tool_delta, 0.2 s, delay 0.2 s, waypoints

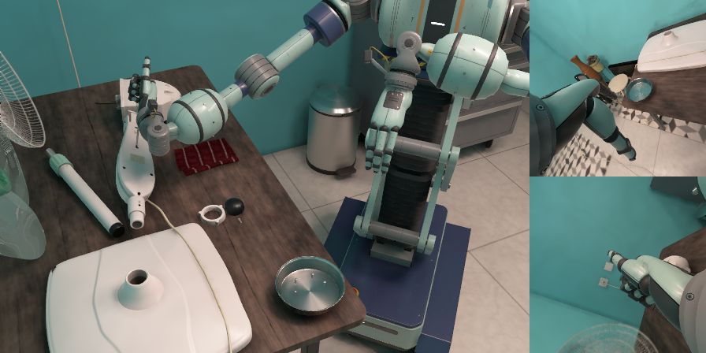R -368 707 1246, -85 -31 44, 44 7 90, 0, tips 68 94 80, 22 39 61, 5 38 58, -12 34 52. L 240 724 959, 0 100 0, 37 0 93, 96, tips 15 12 123, 21 -106 124, 4 -106 125, -13 -107 122. Camera 982, 0 64 77, 100 0 0

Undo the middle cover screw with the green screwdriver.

R498499499500500500500t495503500i500505497m500506495r500505495 L501500501
